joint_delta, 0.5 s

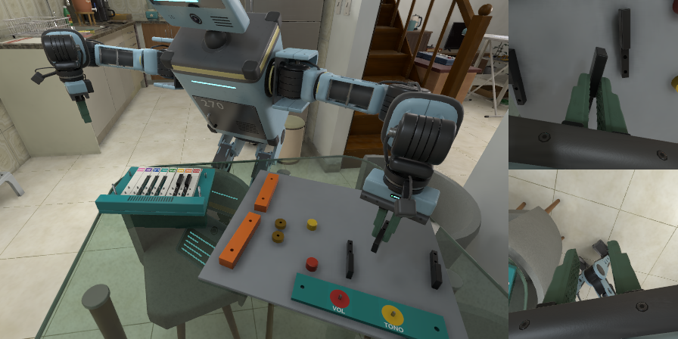R joints 138 74 -86 123 -79 101 78, 419 -352 136, -1 0 -100, -47 -88 0, 32. L joints 126 76 -83 81 -91 99 -9, 499 572 94, -1 0 -100, -24 -97 0, 10. Torso joints 267. Base. Camera 940 481 479, -77 -33 -55, -41 91 2

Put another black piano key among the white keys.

R499500500500500499500500 L513480487635526503444497 B500500500
